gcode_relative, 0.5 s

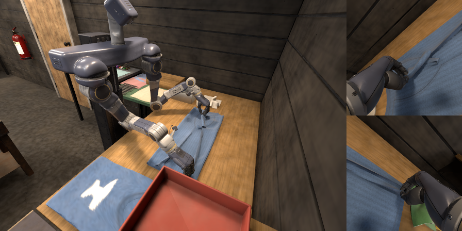R 502 -150 841, 16 0 -99, 99 0 16, 0, tips 16 45 122, 21 59 126, 4 56 125, -12 52 122, -27 53 109. L 415 343 864, 3 0 -100, -100 1 -3, 0, tips 17 -44 122, 21 -58 125, 4 -55 124, -12 -52 122, -27 -54 109. Base. Camera 634 -614 1469, -35 75 -55, 89 45 5

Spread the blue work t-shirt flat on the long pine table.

T1 G91 G1 X-3.2 Y0.1 Z-10.3 A0.0 B0.3 C0.0 S0.0
T1 M100 (thumb) -0.8 -4.4 1.8
T1 M100 (index) 0.4 2.6 1.3
T1 M100 (middle) -0.3 1.1 0.1
T1 M100 (little) -0.4 1.4 0.0
T2 G91 G1 X-6.0 Y0.0 Z-25.0 A0.0 B0.0 C0.0 S0.3
T2 M100 (thumb) -0.6 4.3 1.7
T2 M100 (index) -0.3 -2.9 1.0
T2 M100 (middle) -0.2 -1.0 0.3
T2 M100 (ring) 0.0 -2.1 0.0
T2 M100 (little) -0.1 -2.0 0.0
